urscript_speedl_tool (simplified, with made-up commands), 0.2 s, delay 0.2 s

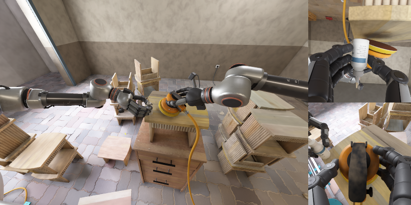R 106 301 403, -58 54 60, 72 0 69, 72, tips 0 -46 145, 23 33 146, 0 43 147, -23 33 147. L -29 329 372, 92 38 -12, 13 0 99, 28, tips 0 23 145, 23 -21 146, 0 -22 147, -23 -20 146. Base. Camera 1476, 0 63 78, 100 0 0

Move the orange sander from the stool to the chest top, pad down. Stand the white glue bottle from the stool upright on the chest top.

right: speedl(in_tool([-0.002, -0.010, -0.001, 0.00, 0.00, 0.00]), a=5)
right: rq_move(140)
right: set_thumb([0.000, 0.000, 0.000])
right: set_index([0.000, 0.000, 0.000])
right: set_middle([0.000, 0.000, 0.000])
right: set_ring([0.000, 0.000, 0.000])
left: speedl(in_tool([0.005, -0.002, -0.007, 0.00, 0.00, 0.00]), a=5)
left: rq_move(229)
left: set_thumb([0.000, -0.009, 0.003])
left: set_index([0.000, 0.003, -0.006])
left: set_middle([0.000, 0.000, 0.000])
left: set_ring([0.000, 0.000, 0.000])
set_base([0.000, 0.000, 0.00])
